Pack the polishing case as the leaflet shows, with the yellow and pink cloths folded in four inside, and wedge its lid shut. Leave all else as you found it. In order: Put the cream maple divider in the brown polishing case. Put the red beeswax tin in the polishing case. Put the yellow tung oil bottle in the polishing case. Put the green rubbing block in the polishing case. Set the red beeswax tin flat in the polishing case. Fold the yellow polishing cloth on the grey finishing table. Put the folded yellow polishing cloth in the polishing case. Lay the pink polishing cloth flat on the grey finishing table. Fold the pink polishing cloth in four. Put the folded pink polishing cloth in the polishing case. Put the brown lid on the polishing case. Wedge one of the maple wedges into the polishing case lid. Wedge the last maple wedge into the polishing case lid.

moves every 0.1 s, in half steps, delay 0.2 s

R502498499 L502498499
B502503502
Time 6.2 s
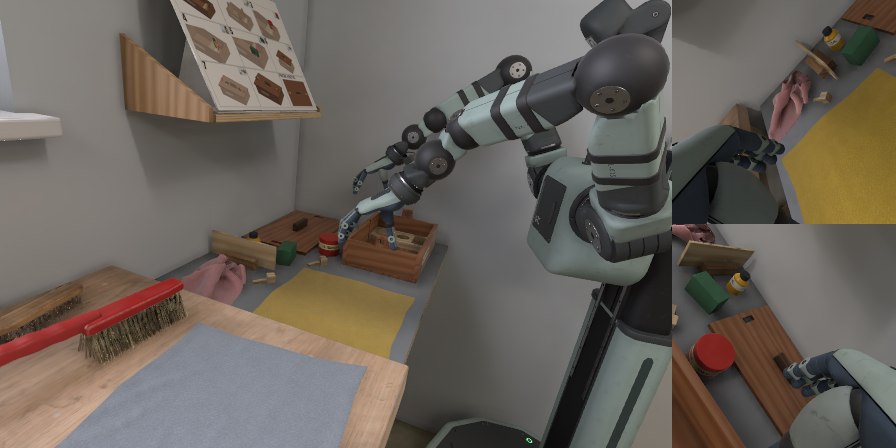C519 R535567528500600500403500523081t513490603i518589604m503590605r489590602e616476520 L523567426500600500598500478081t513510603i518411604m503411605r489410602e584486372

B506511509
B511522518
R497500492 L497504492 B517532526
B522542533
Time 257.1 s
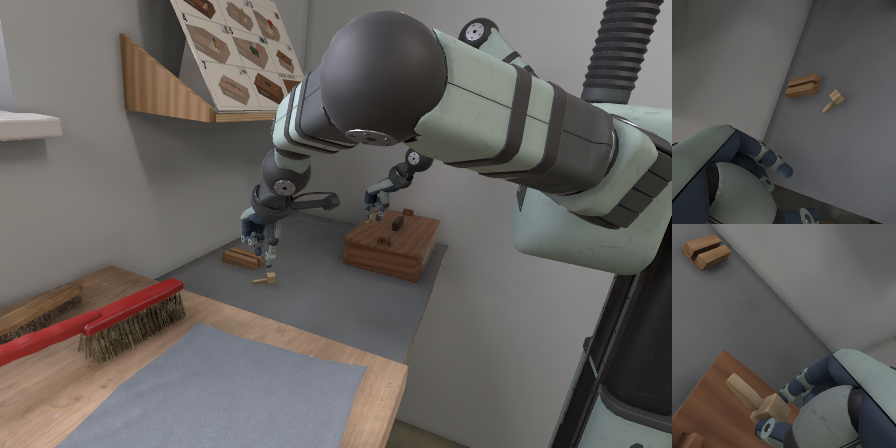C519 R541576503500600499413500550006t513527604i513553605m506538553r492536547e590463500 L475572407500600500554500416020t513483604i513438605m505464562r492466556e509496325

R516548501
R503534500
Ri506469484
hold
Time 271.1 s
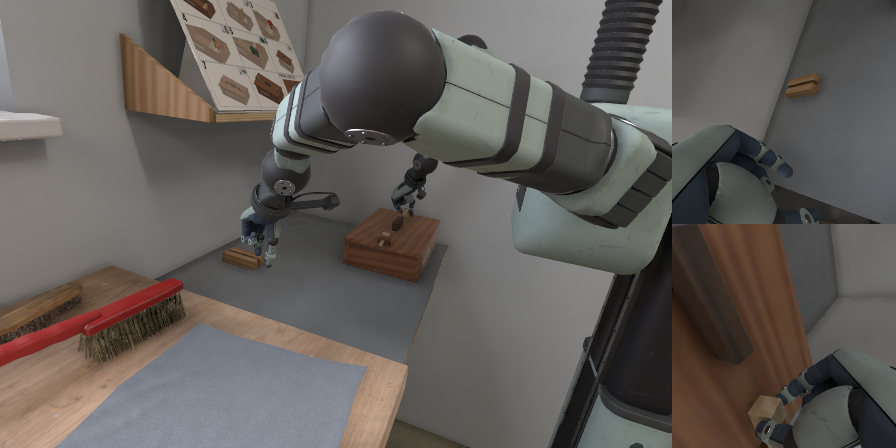C519 R566584547542585532416523549006t512527603i513553605m506537553r492536547e578471499 L475572407500600500553500416020t513483604i513438605m505464562r492466556e509496325

hold
R500498497
R499498496
Rt505530486
hold
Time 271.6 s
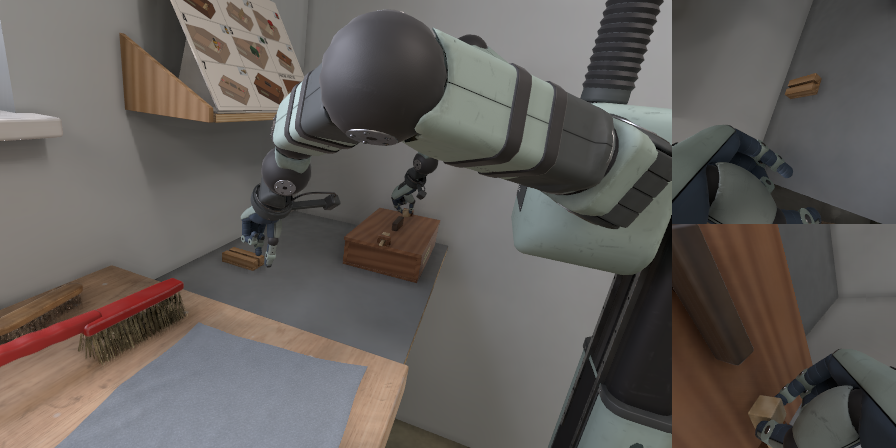C519 R566584547542585532416523549006t512527603i513553605m506537553r492536547e578471499 L475572407500600500554500416020t513483604i513438605m505464562r492466556e509496325

hold
R503502500500498503500
R501504501503494508500
R503506500506492514500
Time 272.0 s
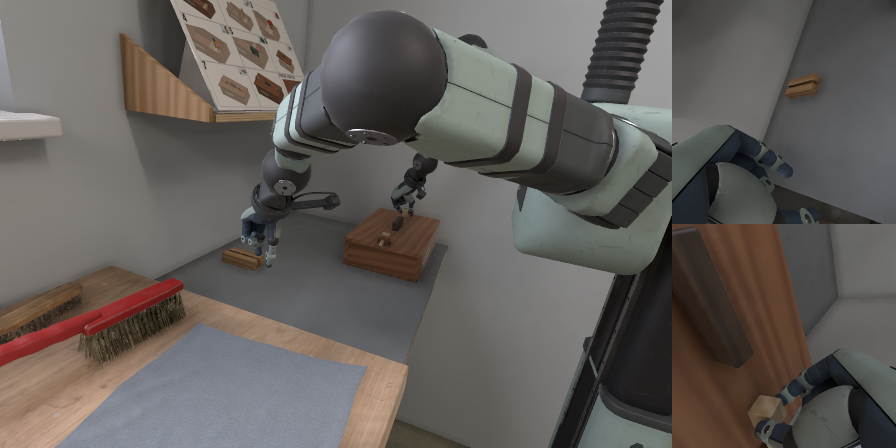C519 R566584547542585532416523549006t513526604i513552605m506537553r492536547e578471499 L475572407500600500554500416020t513483604i513438605m505464562r492466556e509496325

R503506500507492516500
R503508500506492514500
R501508501506492514500
R501504501506494511500
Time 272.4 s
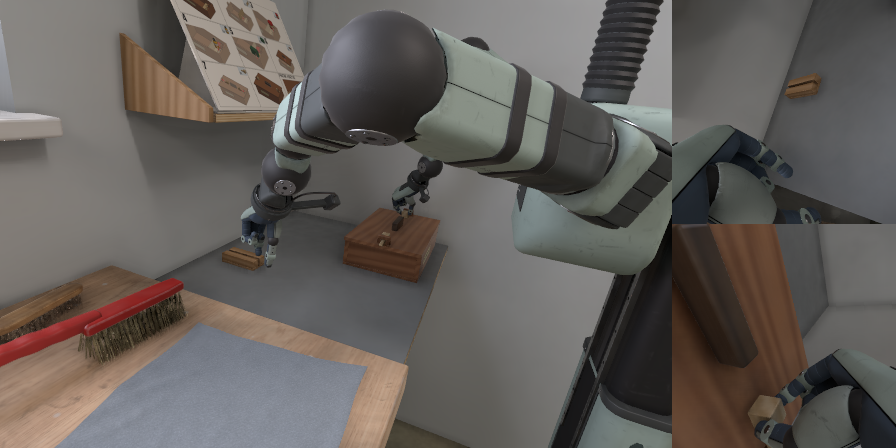C519 R565585547532587538412513545006t513526604i513552605m506537553r492536547e582472503 L475572407500600500554500416020t513483604i513438605m505464562r492466556e509496325

R503500500503496506500
hold
hold
hold
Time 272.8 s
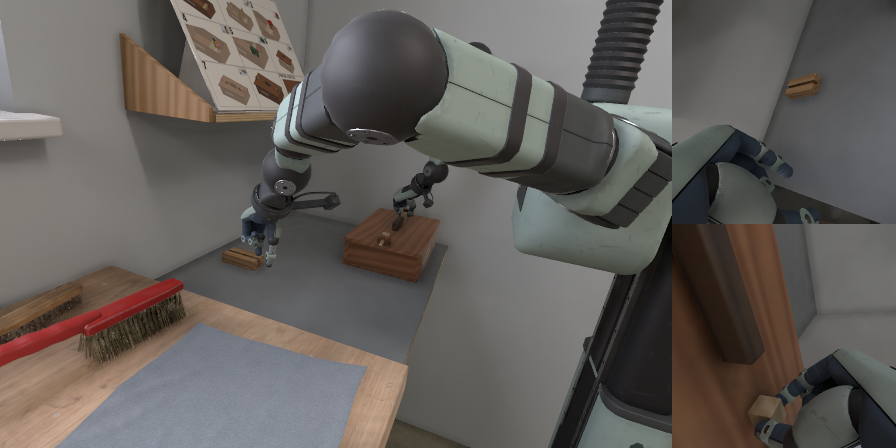C519 R565586548525588541409506542006t513526604i513552605m506537553r492536547e584473505 L475572407500600500554500416020t513483604i513438605m505464562r492466556e509496325

hold
hold
hold
R503498497
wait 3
R501500499507502499500
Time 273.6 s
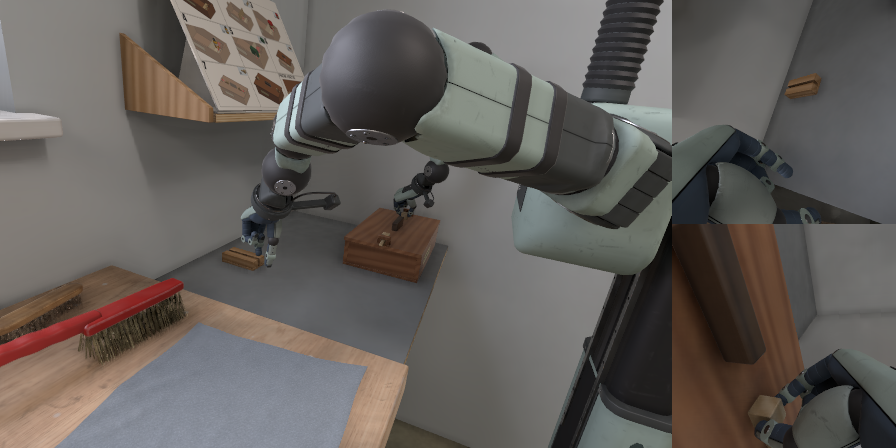C519 R565586548525588541409506542006t513526604i513552605m506537553r492536547e584473505 L475572407500600500554500416020t513483604i513438605m505464562r492466556e509496325

R501500496521506496500e463516486
R501498496527508496500
R501496499520504497500
R504498504511502500500
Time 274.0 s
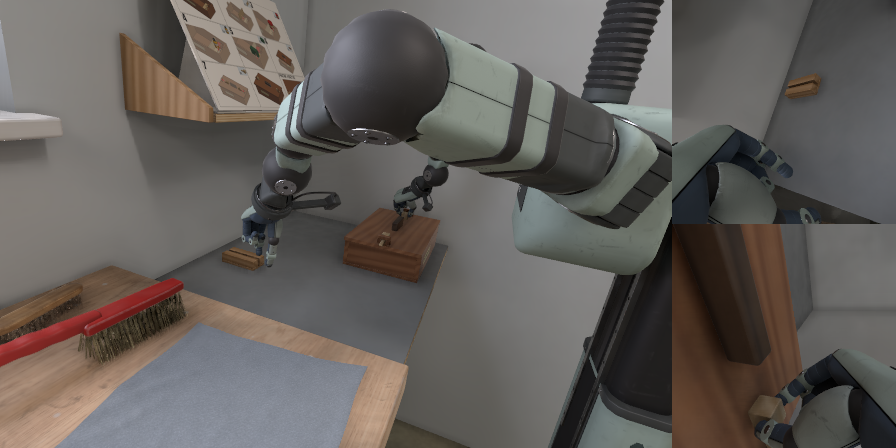C519 R565586548528582550411503545006t513526604i513552605m506537553r492536547e578475503 L475572407500600500554500416020t513483604i513438605m505464562r492466556e509496325

R508498509
R510500510
R507498510
R501498499
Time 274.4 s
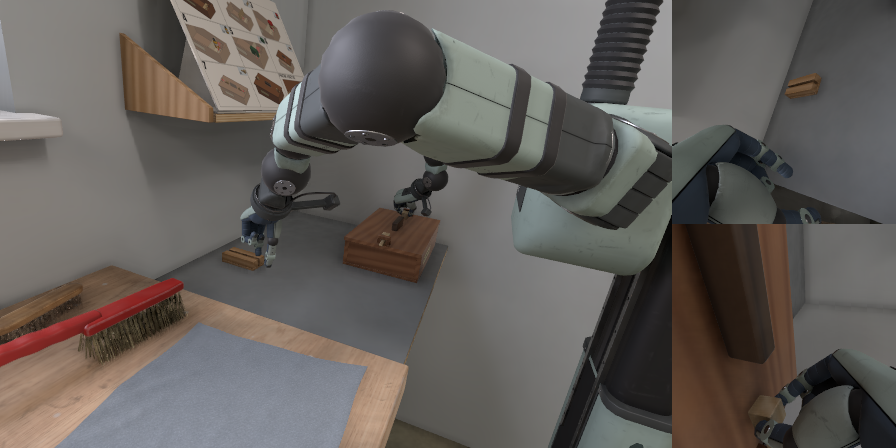C519 R566586549528580554411500546006t513526604i513552605m506537553r492536547e577477503 L475572407500600500554500416020t513483604i513438605m505464562r492466556e509496325

hold
hold
hold
hold
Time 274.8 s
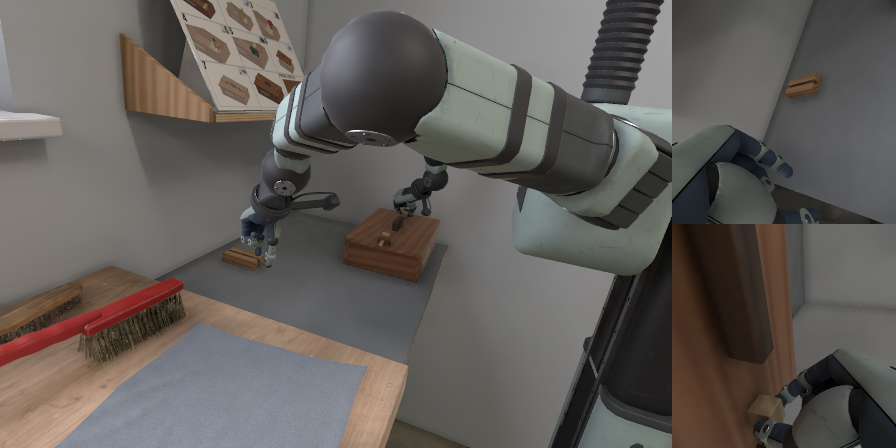C519 R566586549529579554411501546006t514526604i513552605m506537553r492536547e577477503 L475572407500600500554500416020t513483604i513438605m505464562r492466556e509496325

hold
Rt504531484i507467481
R501500501493498499500
R501500501484494501500
